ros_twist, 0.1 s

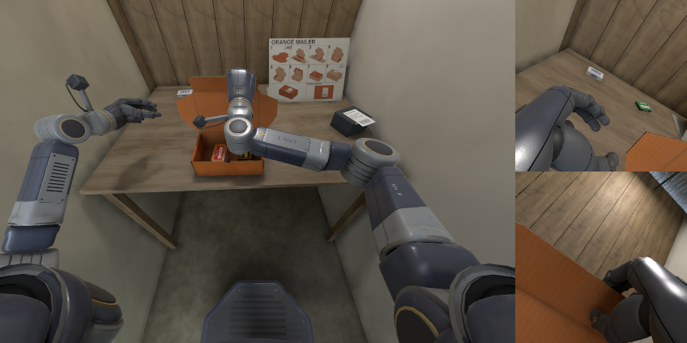R 669 64 258, 91 2 -41, 41 1 91, 3, tips 16 40 122, 24 62 125, 7 56 126, -10 40 64, -21 40 58. L 632 347 190, 54 -73 -42, -81 -59 0, 35, tips 15 -22 124, 24 -72 125, 6 -72 125, -10 -40 66, -21 -39 59. Base. Head 0 50. Camera 108 1 498, 64 0 -76, 0 -100 0

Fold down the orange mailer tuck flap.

right_twist: {linear: {x: -0.001, y: -0.001, z: -0.063}, angular: {x: 0.01, y: -0.64, z: -0.01}}
right_gripper: {position: 0.000}
right_thumb: {thumb_x: 0.000, thumb_y: 0.000, thumb_z: 0.000}
right_index: {index_x: 0.004, index_y: 0.012, index_z: 0.008}
right_middle: {middle_x: 0.000, middle_y: 0.000, middle_z: 0.000}
right_ring: {ring_x: 0.001, ring_y: 0.000, ring_z: -0.018}
right_little: {little_x: -0.004, little_y: 0.000, little_z: -0.013}
left_twist: {linear: {x: 0.000, y: 0.000, z: 0.000}, angular: {x: 0.00, y: 0.00, z: 0.00}}
left_gripper: {position: 0.035}
left_thumb: {thumb_x: 0.000, thumb_y: 0.000, thumb_z: 0.000}
left_index: {index_x: 0.000, index_y: 0.000, index_z: 0.000}
left_middle: {middle_x: 0.000, middle_y: 0.000, middle_z: 0.000}
left_ring: {ring_x: 0.000, ring_y: 0.000, ring_z: 0.000}
left_little: {little_x: 0.000, little_y: 0.000, little_z: 0.000}
cmd_vel: {linear: {x: 0.000, y: 0.000}, angular: {z: 0.00}}
head: {pan: 0.00, tilt: 0.00}
